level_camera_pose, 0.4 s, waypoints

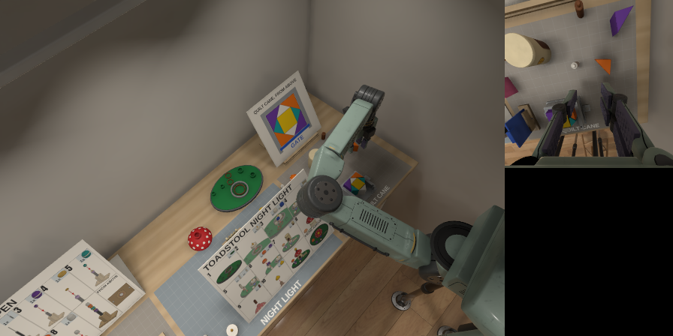R 266 1005 665, 0 100 0, 85 0 53, 40. Base. Camera 1119, -10 86 51, 99 11 0
R566751416500600500585500553040 B500500500

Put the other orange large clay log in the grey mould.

R568754428500600500540500591040
